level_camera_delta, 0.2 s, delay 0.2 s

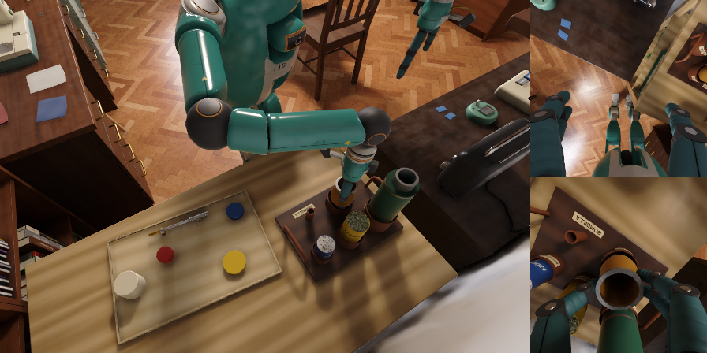R 192 627 359, 1 100 0, 39 -1 92, 47, tips 0 -32 145, 12 31 146, -12 32 146. L 375 450 647, 0 100 0, -61 -1 -79, 126, tips 0 75 145, 12 -74 147, -12 -74 147. Base. Camera 742, -3 84 53, 100 3 0

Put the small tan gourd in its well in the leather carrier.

R500531500500500500485t500513497i500491498m500490498 B500500500
